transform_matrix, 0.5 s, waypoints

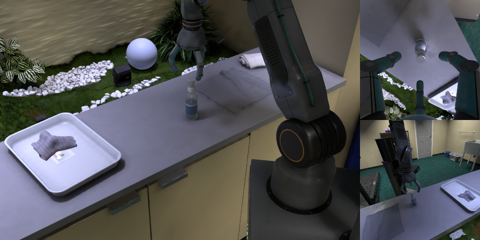R 393 -414 192, 0 0 -100, 46 89 0, 86, tips 0 -50 146, 44 26 146, -44 26 147. Camera 240 803 865, 13 -80 -58, -99 -15 -1
matrix: -0.889 0.458 0.003 0.393 0.458 0.889 0.003 -0.414 -0.001 0.005 -1.000 0.192; gripper: 0.086; thumb: 0.000 -0.050 0.146; index: 0.044 0.026 0.146; middle: -0.044 0.026 0.147

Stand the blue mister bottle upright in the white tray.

matrix: -0.889 0.458 0.003 0.393 0.458 0.889 0.003 -0.411 -0.001 0.004 -1.000 0.110; gripper: 0.066; thumb: 0.000 -0.039 0.145; index: 0.032 0.018 0.146; middle: -0.032 0.019 0.146
